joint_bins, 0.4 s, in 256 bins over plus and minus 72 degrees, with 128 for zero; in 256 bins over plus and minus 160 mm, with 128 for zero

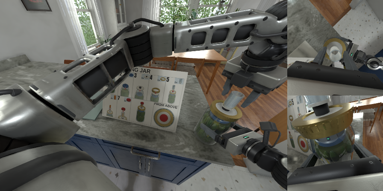R joints 72 60 -103 119 -20 -17 93, 476 -95 100, 65 67 -34, 72 -70 0, 103. L joints 102 0 -83 73 -89 89 -143, 479 -94 249, 20 -15 -97, -59 -81 0, 54. Torso joints 469. Base. Head 31 40. Camera 113 44 461, 65 40 -64, 52 -86 0

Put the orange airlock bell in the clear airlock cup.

128 128 128 128 128 128 128 216 128 128 128 128 128 128 128 125 128 128 128 128 128 128
